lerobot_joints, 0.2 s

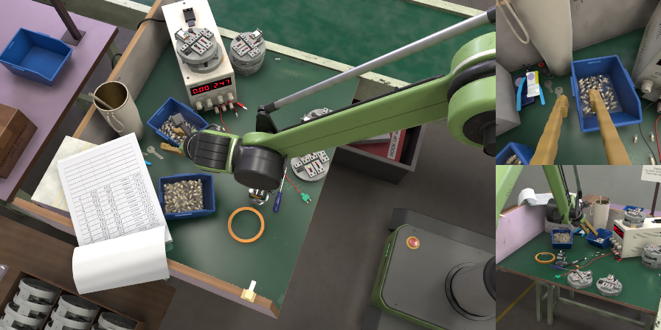R joints -8 56 139 -25 52 30, 1024 55 62, 65 -24 -72, -26 -96 10, 36. Torso joints 250. Camera 635 425 1040, 17 -35 -92, -93 -37 -3
{"j1.pos": -8.2, "j2.pos": 56.3, "j3.pos": 138.6, "j4.pos": -25.4, "j5.pos": 51.6, "j6.pos": 30.0, "grip.pos": 37, "t1.pos": 249.7}

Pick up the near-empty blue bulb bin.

{"j1.pos": -8.1, "j2.pos": 58.3, "j3.pos": 139.0, "j4.pos": -25.7, "j5.pos": 51.7, "j6.pos": 30.5, "grip.pos": 37, "t1.pos": 249.7}
